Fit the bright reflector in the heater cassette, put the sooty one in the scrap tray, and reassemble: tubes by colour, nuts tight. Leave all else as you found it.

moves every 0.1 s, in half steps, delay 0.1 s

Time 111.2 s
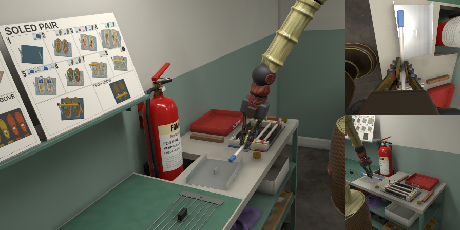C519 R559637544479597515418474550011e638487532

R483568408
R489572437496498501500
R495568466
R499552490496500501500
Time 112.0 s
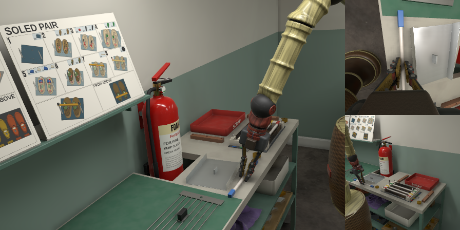C519 R554657524479597513417475551011e624501523

hold
R502498502500500500500
hold
hold
hold
R502496502
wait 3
R502496502500500500510
R502496500500500500507
hold
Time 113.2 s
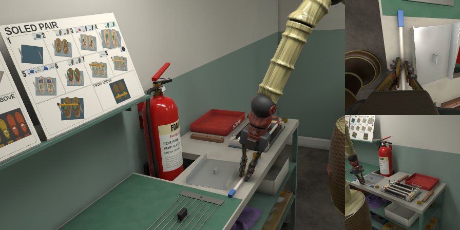C519 R554657524479597513417476551011e624501523

hold
hold
R502498502
hold
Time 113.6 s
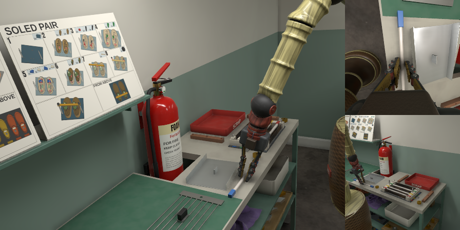C519 R554657524479597513417476551018e624501523

hold
R506484501
R508466501
R510448511
R515444530
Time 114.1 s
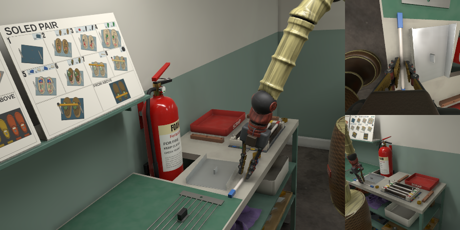C519 R555653524479597513417475550018e626498523

R522446566497500496500
R532458596497500494500
R537466616497500494500
R538472620497500494500
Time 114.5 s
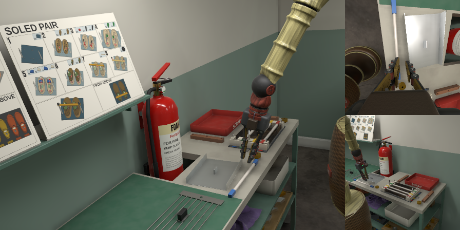C519 R559643538481598511417478551018e632490530

R540472622497500492500
R540474622497500492500
R540472622497500492500
R540472622499502492500
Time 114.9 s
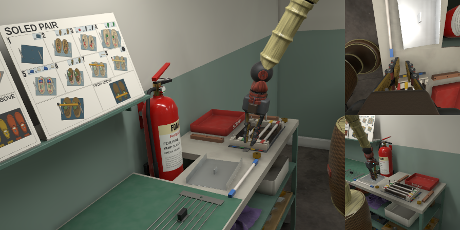C519 R567638562485599507416484551018e636485541

R540474622499502490500
R540474622499500490500
R540476622497500490500
R542478621497500492500
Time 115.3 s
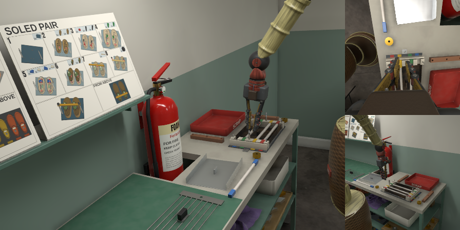C519 R575633587491599504415490552018e640483551

R542486623499500492500
R540492624499500492500
R540506622499500492500
R539520616499500492500
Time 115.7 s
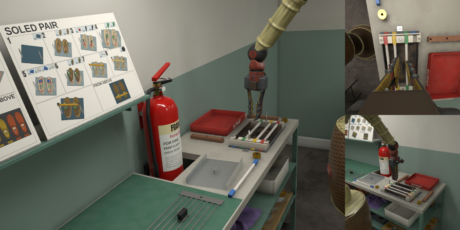C519 R583631611495600501415496552018e641485562

R535546600
R526564581501500496500
R517566546501500496500
R507552519
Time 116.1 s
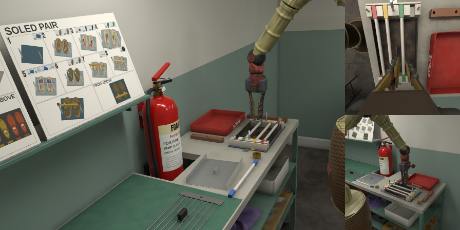C519 R589641631499600499414500552018e638493577

R502528502
hold
hold
hold
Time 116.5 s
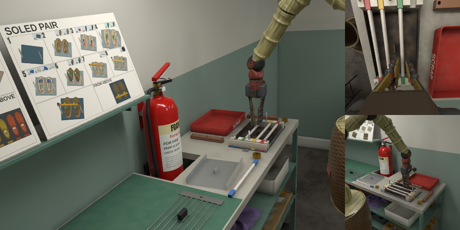C519 R589646632500600500414500552018e635497581

hold
hold
R502498498
R502498498
hold
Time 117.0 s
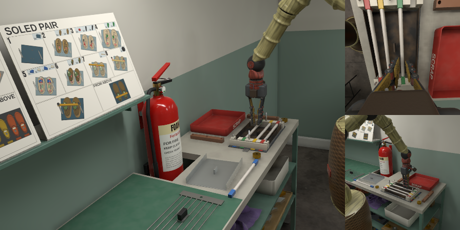C519 R589647632500600500414500552018e635497581

hold
R500510498
R500522498500502500500
R502524498
R500516498
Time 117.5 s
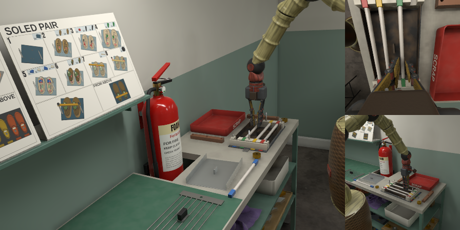C519 R589650632500600500415500552018e634499582

hold
R502500498
R502496498
R502498498500500500489
hold
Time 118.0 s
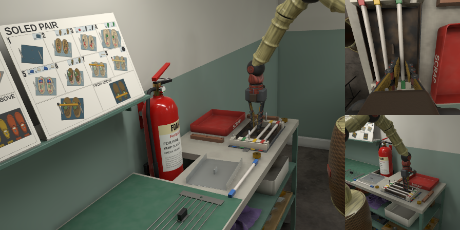C519 R589652632500600500415500552018e633500583

R502496498
hold
hold
hold
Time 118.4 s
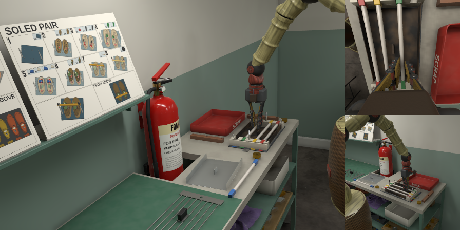C519 R589652632500600500415500552012e633500583

hold
R502496498500500500496
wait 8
R502494498
hold
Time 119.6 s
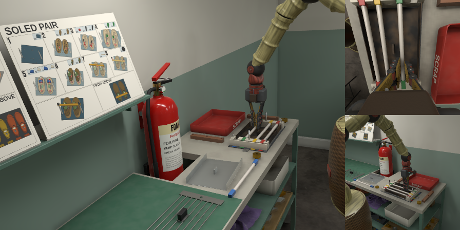C519 R589652632500600500415500552011e633500583

hold
hold
R502484498
R502468498
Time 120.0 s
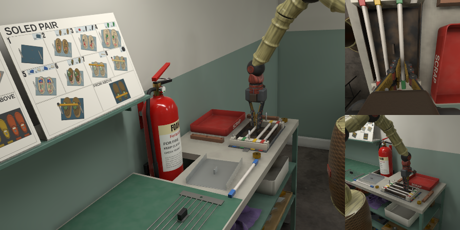C519 R589652632500600500415500552011e633500583

R502458498
R499454496
R492440485500506500500
R481426468500516500500
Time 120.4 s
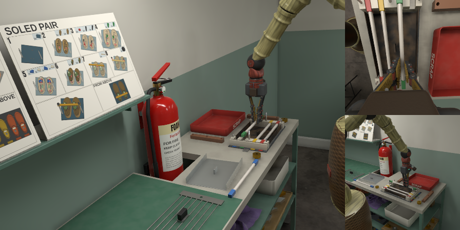C519 R589644632500600500415500553011e636496580

R463430439500536500500
R445446415498554500500
R437468402498564500500
R438482406498568500500
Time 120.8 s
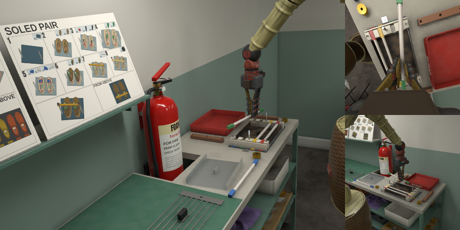C519 R580631619500600501434499575011e637489570

R442494409498570502500
R443498411496570503500
R445502411496570503500
R445504411498570502500
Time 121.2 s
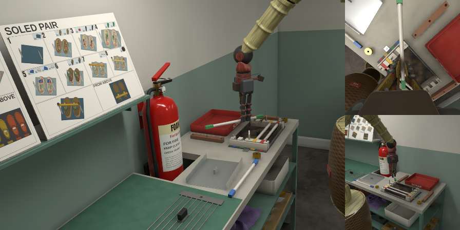C519 R568630600500600500477500597011e633488561

R442510409498570502500
R440518408498570502500
R438536408496566501500
R443554411496560501500
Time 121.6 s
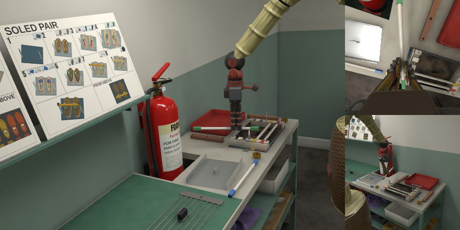C519 R555633582500600501527499596011e626489554

R456576432498544502500
R471586456499526504500
R489576479498512502500
R499556494
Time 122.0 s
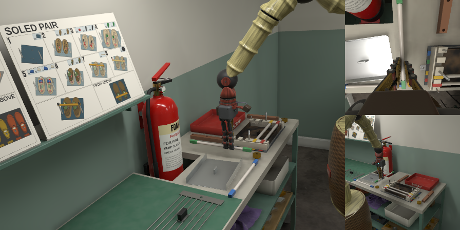C519 R547649569500600500552500585011e614498550

R502538502
R502526502
R502512502
hold
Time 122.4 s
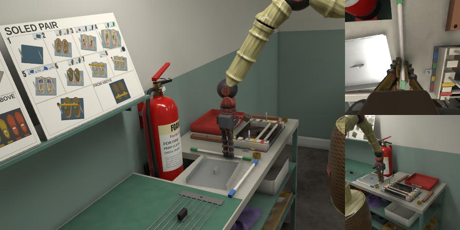C519 R547657569500600500553500585011e609504551

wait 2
R502498502500500502500
R502498502500500502510
R502498502500500502507
hold
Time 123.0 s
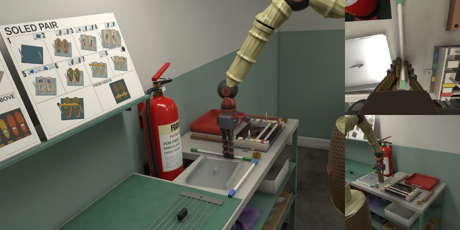C519 R547657569500600500553500585011e609504552

hold
hold
hold
hold
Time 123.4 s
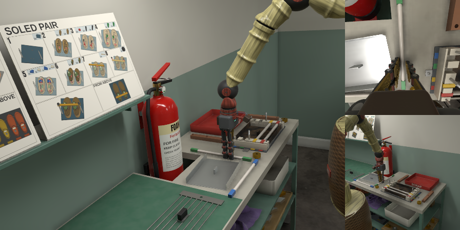C519 R547657569499600500553501585018e609504552

hold
hold
hold
R503498504
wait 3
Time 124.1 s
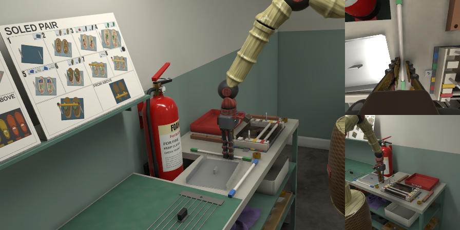C519 R547658569499600500553501585018e609504552

R502478500
R504456501
R509428507500504500500
R518416516500514500500
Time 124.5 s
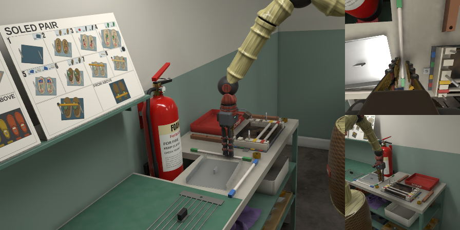C519 R547652569499600500553501585018e611502551

R540412537500538500500
R565422555500562498500
R577442568498580498500
R577464570498588500500
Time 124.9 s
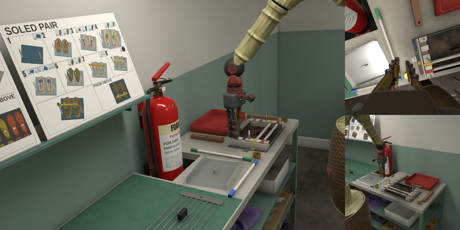C519 R558635579499600500581501558018e627489552

R575484568500592498500
R574494566500594498500
R577502568500594498500
R579512567500592498500
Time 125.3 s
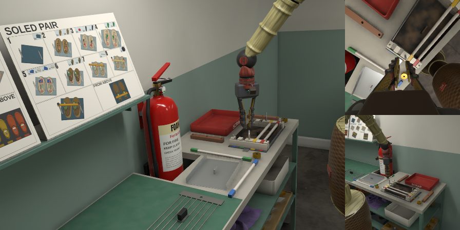C519 R571633591499600499600501504018e633486556

R576532566502582498500
R569552559502568498500
R546560540502544500500
R523552519502520500500
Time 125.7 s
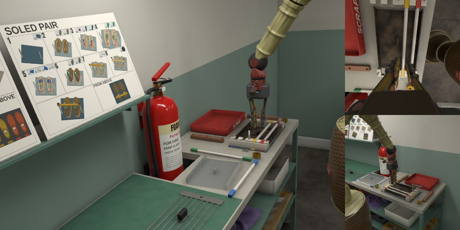C519 R586641604500600499588500452018e637488563

R507530503
hold
R502496498
R504496497500500500500
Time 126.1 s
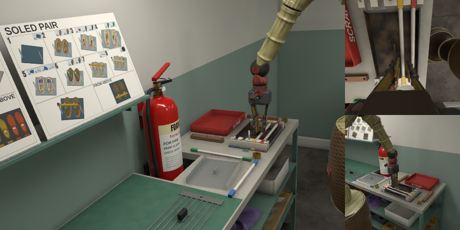C519 R587646605500600500585500448018e635491567

hold
R500498500
R500500500
R500510498
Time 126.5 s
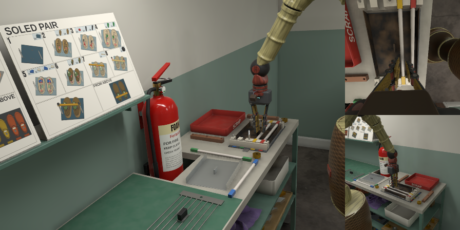C519 R587646605500600500585500448018e635491567

R502522498
R502524498
R502520500
R500508500
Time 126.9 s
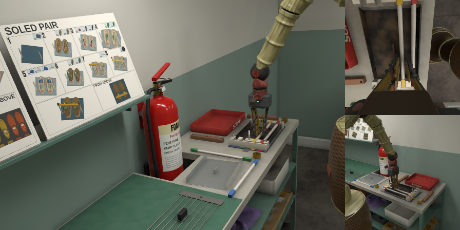C519 R587651605500600500585500448018e633494569

hold
hold
R502496498500500500489
hold
hold
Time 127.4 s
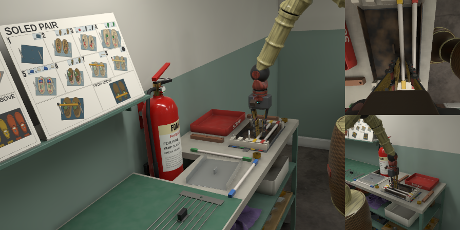C519 R587652605500600500585500448018e632495569

hold
hold
hold
hold
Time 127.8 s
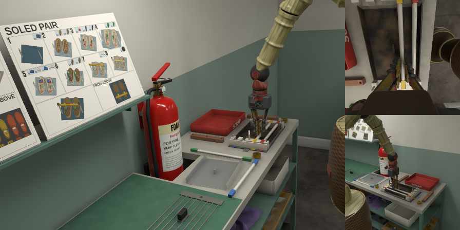C519 R587652605500600500585500448011e632495569

hold
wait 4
R501496496
hold
hold
